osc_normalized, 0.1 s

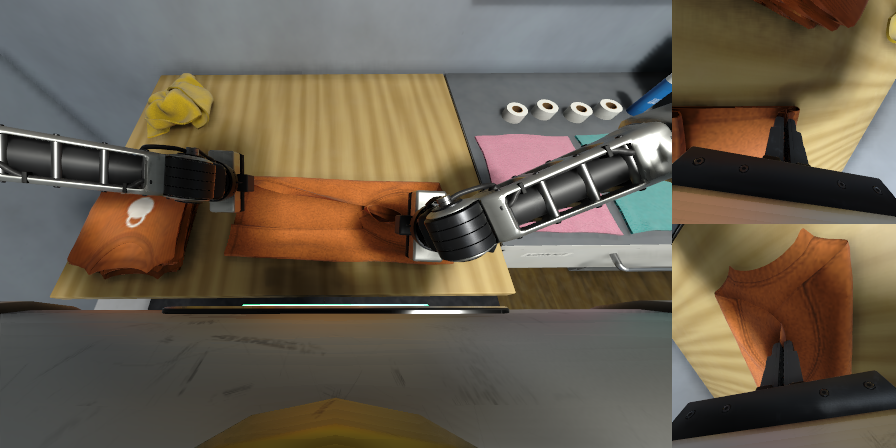R 315 -149 891, 47 -2 -88, -88 4 -47, 3. L 423 204 878, 55 -2 -84, 84 -4 55, 4. Base. Head 0 64. Camera 102 0 1329, 44 0 -90, 0 -100 0

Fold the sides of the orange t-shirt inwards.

[-0.020, 0.005, -0.009, 0.000, 0.000, 0.000, 0.95, -0.020, 0.003, -0.002, -0.001, -0.018, 0.000, 0.95, 0.000, 0.000, 0.000, 0.000, 0.000]
